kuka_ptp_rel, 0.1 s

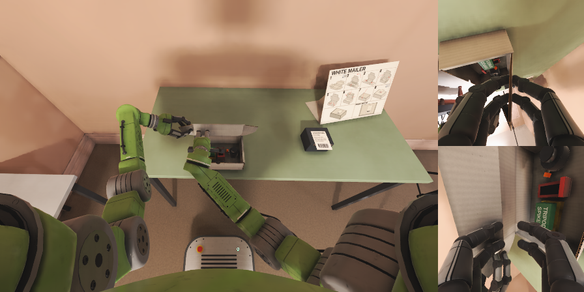R joints -45 -15 46 72 -17 -77 -109, 554 69 157, 80 -1 -60, -60 0 -80, 23, tips 19 -21 145, 18 19 145, -18 19 145, -18 -19 145. L joints 17 13 39 42 94 -117 -162, 609 148 163, 19 -79 -58, 95 0 31, 0, tips 19 6 146, 18 -6 146, -18 -5 146, -18 7 146. Torso joints 756. Base. Head 0 57. Camera 103 2 809, 54 0 -84, 0 -100 0

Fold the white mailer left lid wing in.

R: PTP_REL {A1 -0.37, A2 -0.60, A3 0.39, A4 0.54, A5 0.06, A6 -0.57, A7 0.30}
R: GRIP(40.3)
R: SET_thumb({thumb_x 0.0, thumb_y -1.5, thumb_z 0.1})
L: PTP_REL {A1 0.01, A2 -0.13, A3 0.11, A4 0.10, A5 0.04, A6 -0.06, A7 0.07}
